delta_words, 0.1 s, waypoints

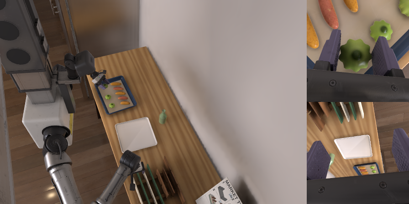R -39 1301 524, 4 100 8, -96 6 -28, 94. L -294 1641 1374, 68 65 -32, -43 0 -90, 48. Base. Camera 2579, 4 80 60, 100 -5 0

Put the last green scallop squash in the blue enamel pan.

R up 1 tipaway 0 L left 9 down 46 away 10 ccw 1 tipleft 1 close 10 B500500500
